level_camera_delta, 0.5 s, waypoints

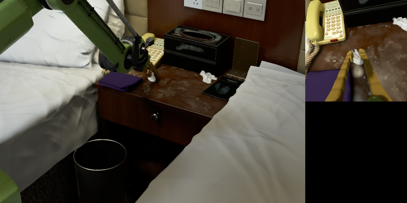R 0 895 1791, 29 73 61, 90 0 -43, 19. Camera 1463, 0 49 87, 100 0 0

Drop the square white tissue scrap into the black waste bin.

R502505501500500500486
